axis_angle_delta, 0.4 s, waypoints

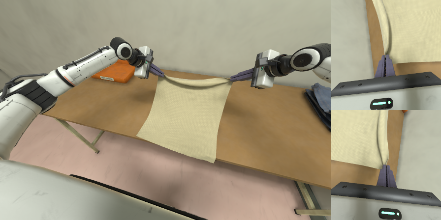R 705 -185 1038, 62 38 -69, 74 1 67, 2. L 683 189 1018, 62 -37 -68, -74 0 -67, 3. Base. Head 15 48. Camera 146 20 1343, 65 17 -74, 26 -97 0

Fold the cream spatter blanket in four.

right position: 4.0 -0.1 -3.1; rotation: 0.02 -0.99 -0.10 3.6; gripper: 0.3
left position: 3.7 0.0 -2.6; rotation: 0.02 -1.00 -0.03 3.6; gripper: 0.0
base: 0.0 0.0 0.0
head: -0.1 0.0
